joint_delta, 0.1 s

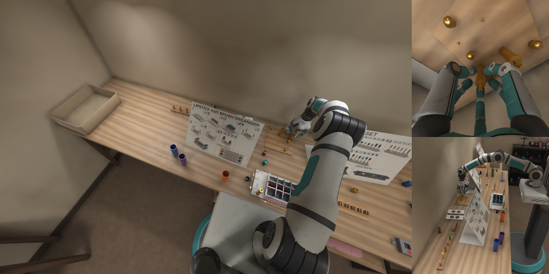R joints 10 67 57 0 57 -6, 750 -118 868, 0 0 -100, 100 -7 0, 34, tips 0 -25 147, 24 -8 147, 15 20 146, -15 21 146, -24 -7 146. Torso joints 742. Base. Camera 10 212 1676, 51 20 -83, 36 -93 0

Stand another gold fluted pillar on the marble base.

R500499501500499500498t500502500i498500500m499500500r501499500l501500500 B500500500
